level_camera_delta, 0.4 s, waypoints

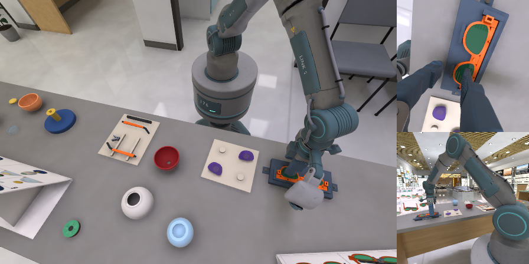R 269 607 248, -1 100 -4, -29 -4 -96, 42. Base. Camera 644, -4 83 56, 100 5 0

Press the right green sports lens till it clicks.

R481481503498504498500 B500500500
